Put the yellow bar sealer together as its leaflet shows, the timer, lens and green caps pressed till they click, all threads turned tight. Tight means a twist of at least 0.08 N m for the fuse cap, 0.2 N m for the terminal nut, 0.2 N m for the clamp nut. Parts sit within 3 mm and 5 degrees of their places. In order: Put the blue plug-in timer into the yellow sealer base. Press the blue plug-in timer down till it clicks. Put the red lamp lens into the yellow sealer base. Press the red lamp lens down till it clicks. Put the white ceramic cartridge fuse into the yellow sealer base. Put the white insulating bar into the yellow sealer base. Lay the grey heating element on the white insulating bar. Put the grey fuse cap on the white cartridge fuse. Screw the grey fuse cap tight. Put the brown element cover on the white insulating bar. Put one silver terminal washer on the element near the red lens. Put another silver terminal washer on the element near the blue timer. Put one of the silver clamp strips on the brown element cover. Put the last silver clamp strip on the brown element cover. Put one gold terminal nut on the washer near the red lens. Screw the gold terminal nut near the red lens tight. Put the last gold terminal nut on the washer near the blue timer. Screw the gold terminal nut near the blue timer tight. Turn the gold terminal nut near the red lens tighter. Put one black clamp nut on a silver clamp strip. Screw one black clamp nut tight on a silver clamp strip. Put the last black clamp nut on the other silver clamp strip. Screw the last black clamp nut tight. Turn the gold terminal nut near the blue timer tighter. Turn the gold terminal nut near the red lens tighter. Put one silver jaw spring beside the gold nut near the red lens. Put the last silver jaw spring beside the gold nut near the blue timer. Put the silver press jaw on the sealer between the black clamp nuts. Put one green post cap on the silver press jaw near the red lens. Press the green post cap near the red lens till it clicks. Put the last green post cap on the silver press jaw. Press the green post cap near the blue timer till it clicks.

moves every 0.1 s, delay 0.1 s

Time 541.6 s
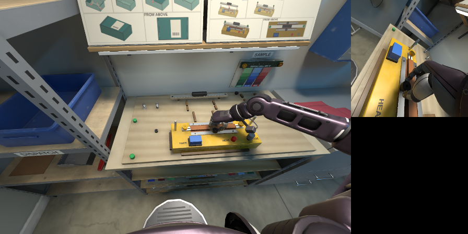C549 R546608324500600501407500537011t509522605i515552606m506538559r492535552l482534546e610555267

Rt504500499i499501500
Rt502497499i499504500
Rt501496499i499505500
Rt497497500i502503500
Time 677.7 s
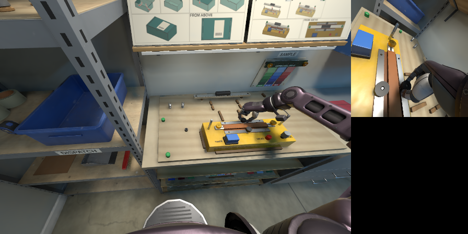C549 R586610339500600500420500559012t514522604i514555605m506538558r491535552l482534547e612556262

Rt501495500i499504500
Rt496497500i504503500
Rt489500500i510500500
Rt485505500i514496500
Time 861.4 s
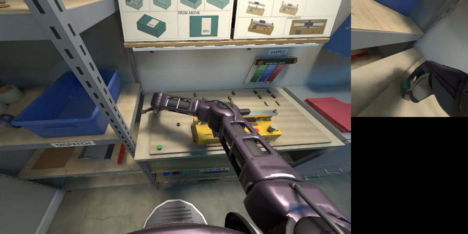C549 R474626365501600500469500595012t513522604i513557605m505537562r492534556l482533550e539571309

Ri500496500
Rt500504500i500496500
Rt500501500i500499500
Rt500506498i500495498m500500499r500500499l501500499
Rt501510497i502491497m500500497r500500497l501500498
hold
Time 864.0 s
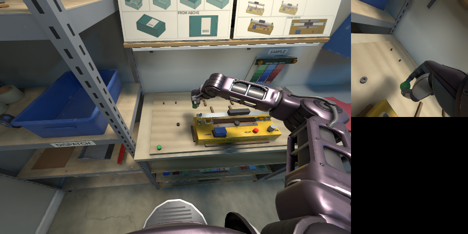C549 R532600357500600501469499595009t513525604i514553606m505538553r491535547l482535543e594555290

R554485492
R554485492
R554485492t502509498i500491497r500501500
R554486492
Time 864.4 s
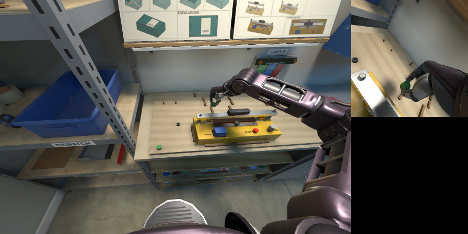C549 R553595353500600500469500595009t513525604i514553605m505538553r491535547l482535543e604553277

R555487492
R554489492
R555492492
R556494492
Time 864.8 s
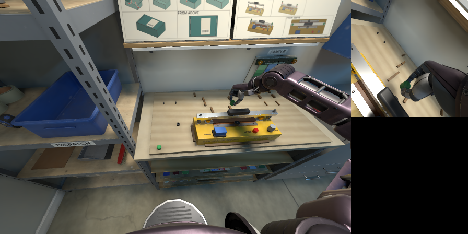C549 R575590350500600501469500595009t514524604i513553605m505538553r491536547l482535543e610552266

R555496492
R555496492
R556497492500500500500
R555498492
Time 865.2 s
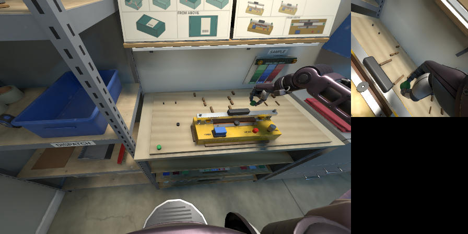C549 R598588347500600500469500595009t514524604i513553605m505538553r491536547l482535543e613552259

R553499493e502497496
R545503494e501498500
R532509495e501500501
R518511497t500510497e500503502
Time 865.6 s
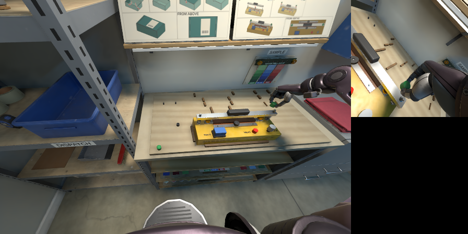C549 R617590344499600500469499595009t514524604i513553605m505538553r491536547l482535543e613552258

R507506499e500502502
Re500500501
hold
hold
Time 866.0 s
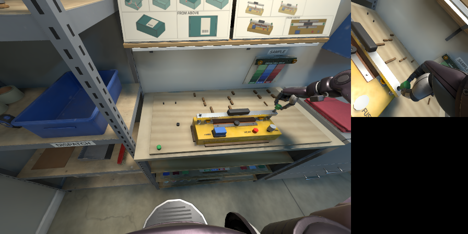C549 R621592344500600500469500595008t514525604i513554605m505538553r491536547l482535543e613552258

hold
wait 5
Rt500509498i502490497
R498499500
hold
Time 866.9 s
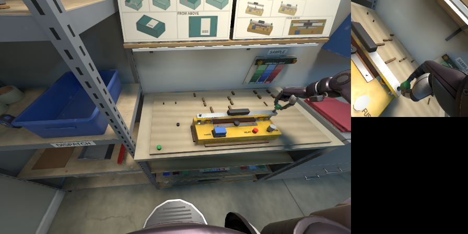C549 R621592344500600500469500595009t513525604i513553605m505538553r491536547l482535543e613552258

hold
hold
R499500499
R499502500
R499504500
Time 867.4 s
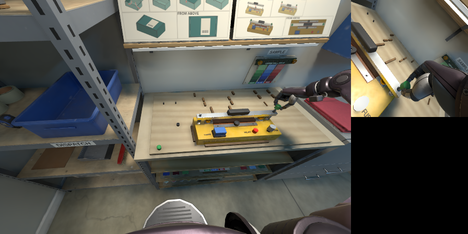C549 R620592344500600500469500595009t513524604i513553605m505538553r491536547l482535543e613552258

R498505500499500500500
R499504499
R499503499
R499503499
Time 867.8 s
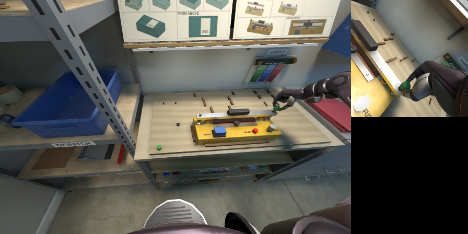C549 R620594344500600500469500595009t513524604i513553605m505538553r491536547l482535543e613552259

R499503500
R499503500
R499503500
R499503499
